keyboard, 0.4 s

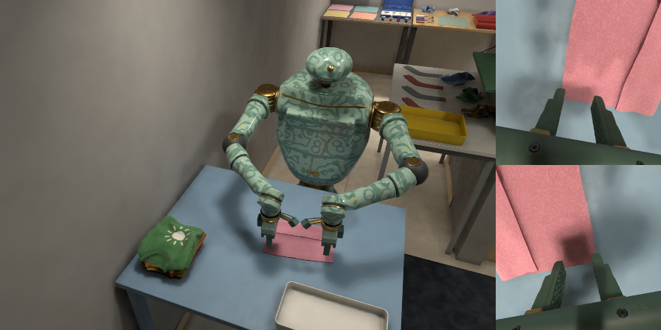R 66 1011 899, 2 100 7, -22 7 -97, 35. L 263 1012 858, 2 100 7, 21 -7 98, 35. Base. Camera 1072, -1 60 80, 100 2 0

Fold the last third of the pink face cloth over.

R> a1 f14 s4 L> a1 f14 s4
